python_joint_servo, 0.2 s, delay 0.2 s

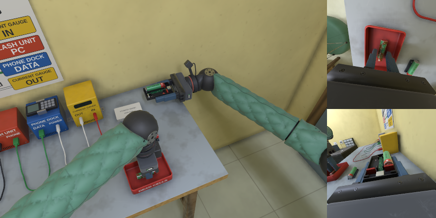R joints 68 -14 -62 44 138 -60 96, 832 488 66, -35 94 0, 94 35 -1, 58. L joints -23 94 24 128 93 -89 -30, 539 500 33, 0 0 -100, 94 35 0, 26. Torso joints 454. Camera 173 411 728, 66 5 -75, 4 -100 -4
right.servo_j([1.191, -0.246, -1.075, 0.765, 2.408, -1.048, 1.681])
right.gripper.move(0.058)
left.servo_j([-0.403, 1.635, 0.424, 2.234, 1.617, -1.550, -0.525])
left.gripper.move(0.026)
torso.move(0.454)

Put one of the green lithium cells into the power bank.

right.servo_j([1.190, -0.247, -1.075, 0.762, 2.408, -1.050, 1.679])
right.gripper.move(0.048)
left.servo_j([-0.469, 1.799, 0.492, 2.122, 1.740, -1.471, -0.524])
left.gripper.move(0.032)
torso.move(0.456)
